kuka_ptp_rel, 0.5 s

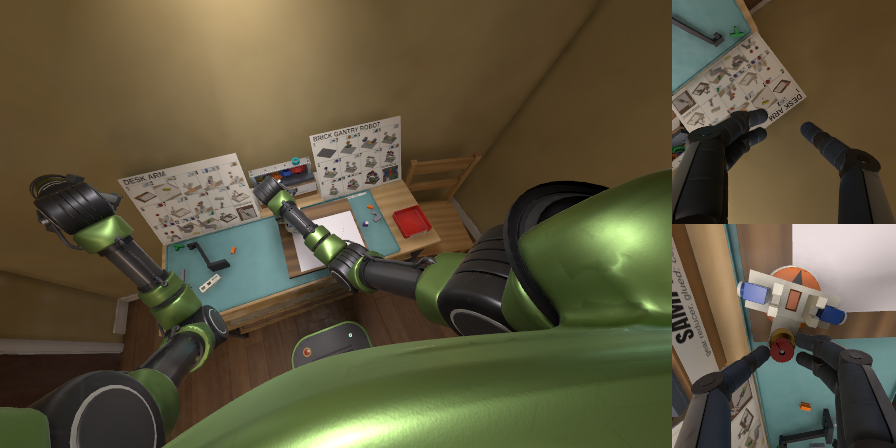R joints -27 27 73 -18 -64 -152, 636 32 117, -2 0 -100, -100 -3 2, 27, tips 0 -24 145, 12 20 146, -12 20 147. L joints 18 20 123 -24 -68 -142, 634 444 422, 63 21 -75, 40 74 54, 36, tips 0 27 145, 12 -26 146, -12 -26 146. Torso joints 761. Base. Camera 98 -21 890, 47 -17 -87, -33 -94 0

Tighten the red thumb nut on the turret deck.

R: PTP_REL {A1 -2.39, A2 1.93, A3 -3.18, A4 -14.46, A5 -6.35, A6 24.43}
R: GRIP(17.0)
R: SET_thumb({thumb_x 0.0, thumb_y 6.7, thumb_z -0.3})
R: SET_index({index_x 0.0, index_y -0.6, index_z 0.1})
R: SET_middle({middle_x 0.0, middle_y -1.0, middle_z 0.0})
L: GRIP(36.3)
